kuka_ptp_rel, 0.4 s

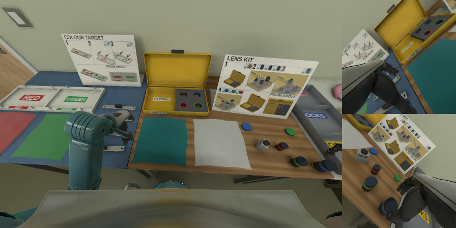R joints -39 44 63 91 84 -69 -42, 234 -647 89, 0 1 -100, 100 0 0, 62, tips 15 8 124, 21 85 126, 4 85 125. L joints 7 9 -15 144 -1 -108 17, 370 184 112, -4 0 -100, -100 0 4, 96, tips 15 12 123, 21 -106 124, 4 -106 125. Torso joints 312. Base. Head 0 55. Camera 139 0 557, 57 0 -82, 0 -100 0

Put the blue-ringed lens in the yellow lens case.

R: PTP_REL {A1 0.52, A2 -0.20, A3 -0.96, A4 -0.91, A5 -0.10, A6 0.68, A7 -0.91}
R: GRIP(62.4)
